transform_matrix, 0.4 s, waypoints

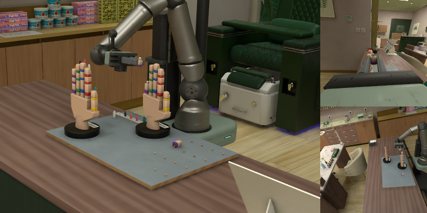R 98 -353 259, 100 -3 7, -4 -99 13, 18. Base. Camera 1435 -1541 670, -68 66 -30, 69 72 3
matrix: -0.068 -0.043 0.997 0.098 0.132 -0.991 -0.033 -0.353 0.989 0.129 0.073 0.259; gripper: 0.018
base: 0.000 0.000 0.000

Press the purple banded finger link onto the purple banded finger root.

matrix: -0.201 -0.131 0.971 0.119 0.032 -0.991 -0.127 -0.332 0.979 0.006 0.203 0.219; gripper: 0.000
